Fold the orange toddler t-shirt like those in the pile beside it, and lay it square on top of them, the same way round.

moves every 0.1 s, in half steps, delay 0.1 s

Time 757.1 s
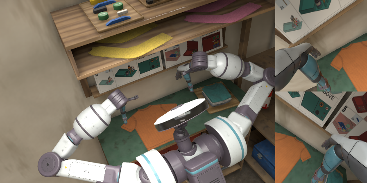C542 R535768556501600500456500590119t521486652i530630654m506630655e650765544 L435781518500600500545500411119t522514652i530370654m506370654e361766428

hold
B496500500
B487501500
B474501500
B462501499
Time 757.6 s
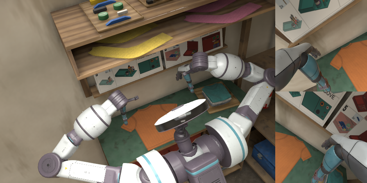C542 R537769553501600499456501590119t521486652i530630654m506630655e652765540 L437782515501600499545499411119t522514652i530370654m506370654e364766423

B451502499
B443502499
B438502499
B436503499
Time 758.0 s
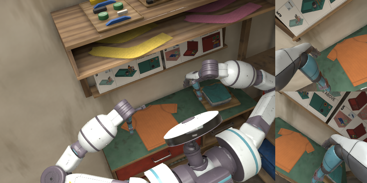C542 R546768533501600500456500590119t521486652i530630654m506630655e659765524 L446781496500600500545500411119t522514652i530370654m506370654e371766409

B437503499
B441502499
B448502499
B456502499
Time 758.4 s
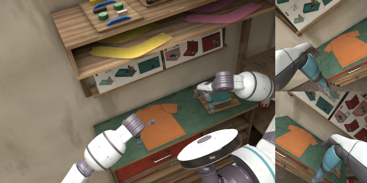C542 R558768508500600500456500590119t521486652i530630654m506630655e671765499 L458781471500600500545500411119t522514652i530370654m506370654e382766384

B467501499
B479501499
hold
hold
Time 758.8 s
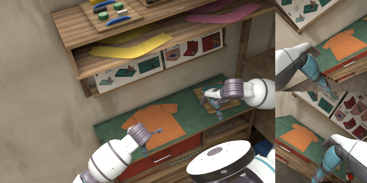C542 R564768496500600501456500590119t521486652i530630654m506630655e678765484 L463781459500600501545500411119t522514652i530370654m506370654e388766370

hold
hold
hold
hold
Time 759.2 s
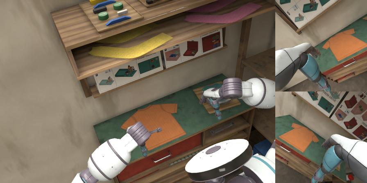C542 R563768498501600500456500590119t521486652i530630654m506630655e677765485 L463782461500600500545500411119t522514652i530370654m506370654e388766371

hold
hold
hold
hold
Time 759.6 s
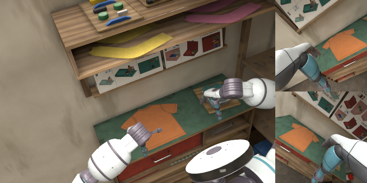C542 R563768498501600500456500590119t521486652i530630654m506630655e678765484 L463781460500600500545500411119t522514652i530370654m506370654e388766371

R491504504501496504500t500501501i500499501m500498500
R480508509501492509500t500505501i500495501m500495500
R473512517501490512500t500508501i500492501m500492500
R469512519499490513500t500511501i500491500m500490500
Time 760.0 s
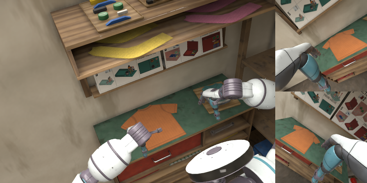C542 R559770499495600500452498588113t521490653i530622656m506626654e678767484 L463781460500600500545500411119t522514652i530370654m506370654e388766371

R466514518500488514500t500512501i500495499m500489500
R462516519501486516500i500497498m500489500
R459516521503486518500i500496499m500489500
R458518524502484520500t500501498i500493499m500489500
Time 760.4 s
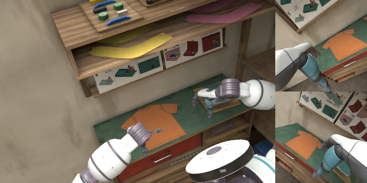C542 R552772503486599499445493583092t522503655i530616655m506614654e679770484 L463781460500600500545500411119t522514652i530370654m506370654e388766371

R457520525502484520500t500504499i500490500m500488500
R454520525502484520500t500508500i500489500m500488500
R452520526502482520500t500510500i500489500m500489500
R452522529500482522500t500511500i500489500m500489500
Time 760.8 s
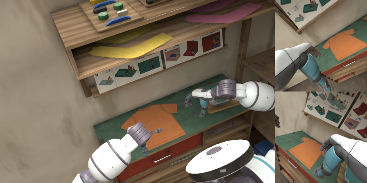C542 R541776508473596498437484576074t522507654i530604655m506599655e679775484 L463781460500600500545500411119t522514652i530370654m506370654e388766371

R452522529500484522500t500510500i500489500m500489500e500520500
R452522526500484522500t500510500i500489500m500495500
R452520526503482522500t500510500i500495500m500495500
R452522526502482520500t500510500i500495500m500498500
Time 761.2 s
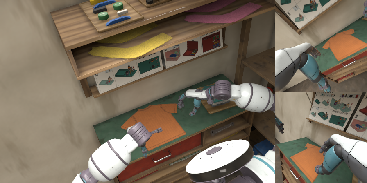C542 R530780513459591493430474567049t521520654i530591655m506589655e678780484 L463781460500600500545500411119t522514652i530370654m506370654e388766371

R453522527502484520500t500502500
R455522526502486520500t501511498i500488498m500495499
R458520524501486519500t500502500i500498500m500499500
R462518522500486517500t500503500i500499500m500499500
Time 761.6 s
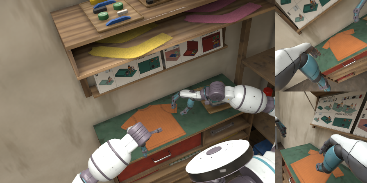C542 R518785519447584488427461556032t522531653i530582654m506584654e673788488 L463781460500600500545500411119t522514652i530370654m506370654e388766371

R462516519500488517500i500504501m500502501
R466516518500490514500m500502500
R471514518501490512500
R475510513501492509500
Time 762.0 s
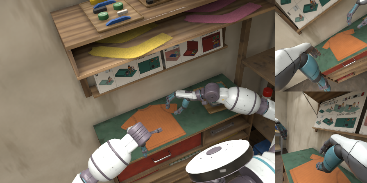C542 R511787523440578483427455551036t522529653i530586655m506586655e669793490 L463781460500600500545500411119t522514652i530370654m506370654e388766371

R486506507500496507500
hold
hold
hold
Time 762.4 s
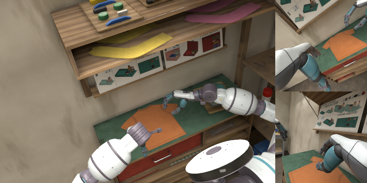C542 R509788524437576482427451548036t522529653i530586655m506587654e666796491 L463781460500600500545500411119t522514652i530370654m506370654e388766371

hold
R499500498e498492501
R498498497496500501500e503490501
R497492492489500502500e503492501
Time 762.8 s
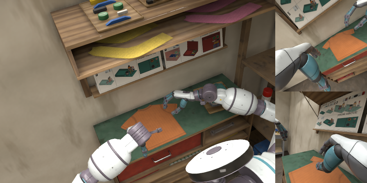C542 R508788524437576481427452548036t522529653i530586655m506587654e667796491 L463781460500600500545500411119t522514652i530370654m506370654e388766371

R495488489483500504500e503496501
R493482486478502508500e498496501
R491478484472502509500e503492501
R491474480468502510500e501490502
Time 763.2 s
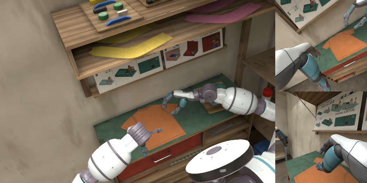C542 R507785521434570472430456556036t522529653i530586655m506587654e667794491 L463781460500600500545500411119t522514652i530370654m506370654e388766371

R491470477461502510500e501490502
R490464475455504512500e503486501
R490460478450504512500e503486501
R490456478446504513500e501486502
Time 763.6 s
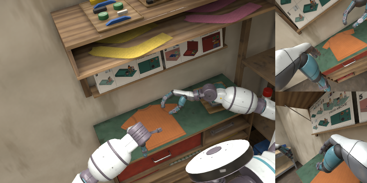C542 R505777515428553454434470569036t522529653i530586655m506587654e667792492 L463781460500600500545500411119t522514652i530370654m506370654e388766371

R492454481441504514500e503484501
R493450483437504514500e503482501
R495446486431502513500e503480501
R497448492428502511500e503480501
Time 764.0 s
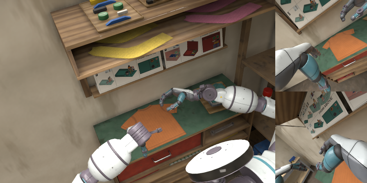C542 R503765510423521439438498578036t522529653i530586655m506587654e667788492 L463781460500600500545500411119t522514652i530370654m506370654e388766371

R497446499425504511500e504480499
R498448504420504511500e504480499
R500450510418504511500e506478498
R503454518416504512500e508476497
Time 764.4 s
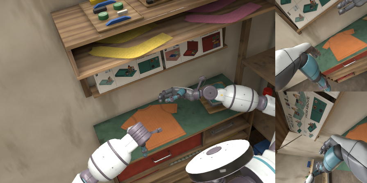C542 R502752510422479442438538569036t522529653i530586655m506587654e668784492 L463781460500600500545500411119t522514652i530370654m506370654e388766371

R504456524413502511500e508476497
R503466529410502511500
R504472534409502509500
R507480534409502509500
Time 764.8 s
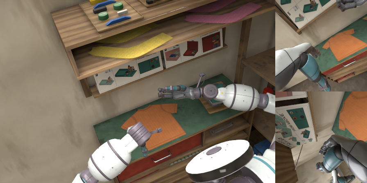C542 R503742517424442471435568534036t522529653i530586655m506587654e669779491 L463781460500600500545500411119t522514652i530370654m506370654e388766371

R509486538409502509500
R509494538409502509500
R509502538409502509500
R509510535410502511500
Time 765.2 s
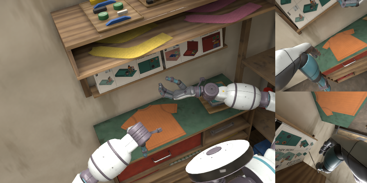C542 R505739528428434522430568479036t522529653i530586655m506587654e671773490 L463781460500600500545500411119t522514652i530370654m506370654e388766371

R510516532411502513500
R510520529413502511500
R510522525418502511500
R511526519420504511500
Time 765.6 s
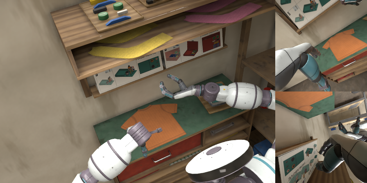C542 R507743536433453557426541447036t522529653i530586655m506587654e672770489 L463781460500600500545500411119t522514652i530370654m506370654e388766371

R511528516423504512500
R511526512428504511500
R508528509432504511500e508482494
R509526506437504512500e507484495
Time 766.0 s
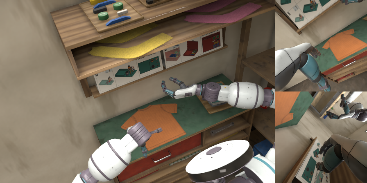C542 R509750540438487577422501437036t522529653i530586655m506587654e674767488 L463781460500600500545500411119t522514652i530370654m506370654e388766371

R509524503442506511500
R508524502446506510500
R507520500452504509500
R506518498457504508500e505486494
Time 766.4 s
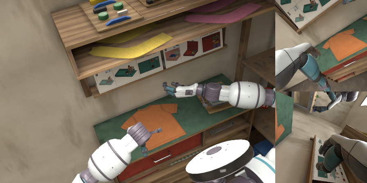C542 R511757540441516579421469447036t522529653i530586655m506587654e675764487 L463781460500600500545500411119t522514652i530370654m506370654e388766371

R506514498464504508500e504488495
R505512497470504506500
R503510498475504505500
R503508498481504504500
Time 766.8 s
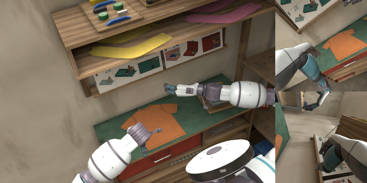C542 R512761539442534574422453459036t522529653i530586655m506587654e676762486 L463781460500600500545500411119t522514652i530370654m506370654e388766371

R503506501487502502500
hold
R500500500498500501500
hold
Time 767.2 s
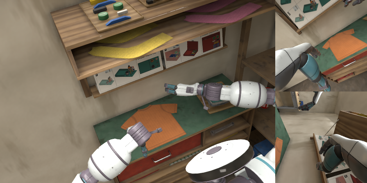C542 R513762539442539572422448465036t522529653i530586655m506587654e676762485 L463781460500600500545500411119t522514652i530370654m506370654e388766371

hold
R502510506498500497500 L515504514500506500500i500501500m500501500
R502520513495498493500 L531510527500514500500t500496501i500504501m500504500
R504526519494496492500 L541514538500518500500t500493501i500507501m500508500
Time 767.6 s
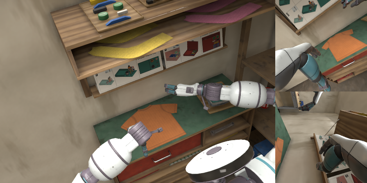C542 R513763540442541571421449465036t522529653i530586655m506587654e676762485 L465782462500600500542500409119t522514652i530371654m506370654e388766372

R504530524494498492500 L544514543501520502500t500490501i500509501m500510500
R503530522493498490500e494446495 L545516544501522502500t500489500i500510500m500511500
R503534522492496488500e485426493 L548518545502524499500t500489500i500510500m500511500
R504532524494496487500 L551518545502524499500t500489500i500510500m500511500e518510551
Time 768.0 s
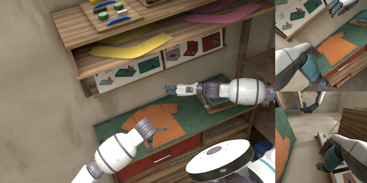C542 R514770545444547568419453465036t522529653i530586655m506587654e675753485 L475785471499600500527500404098t522501653i530383655m506382654e391768383

R504534527492498488500 L549518546503524501500t500489500i500510500m500511500e519508548
R503528522493498490500 L542516539503522501500t500489500i500511500m500511500
R503522515495498493500 L529514528502516499500t500489500i500511500m500511500
R501514512497500495500e486476500 L522510521502514499500t500489500i500511500m500511500
